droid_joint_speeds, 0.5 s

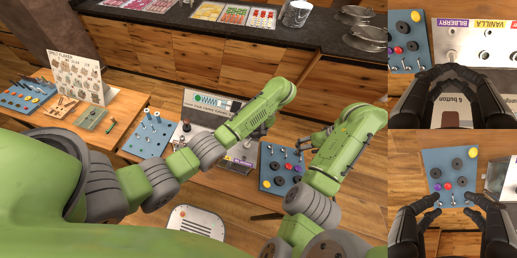R joints 24 -5 74 45 116 153 4, 493 -380 236, 0 0 -100, 4 100 0, 46, tips 18 -31 147, 18 31 146, -18 31 146, -18 -31 146. L joints -37 33 37 41 123 145 68, 528 -144 245, 0 0 -100, 4 100 0, 0, tips 18 5 147, 18 -8 147, -18 -6 148, -18 7 147. Torso joints 778. Base. Camera 101 18 832, 52 16 -84, 28 -96 0

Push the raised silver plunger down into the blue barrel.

[0.00, 0.01, -0.01, 0.00, 0.01, -0.01, 0.01, 0.63, 0.000, 0.000, 0.000, 0.000, 0.000, 0.000, 0.000, 0.000, 0.000, 0.000, 0.000, 0.000, 0.00, -0.01, -0.13, 0.01, 0.19, -0.25, 0.19, 1.00, 0.000, -0.004, -0.003, 0.000, 0.006, -0.005, 0.000, 0.010, -0.004, 0.000, -0.006, -0.005, 0.002, 0.000, 0.000, 0.000]
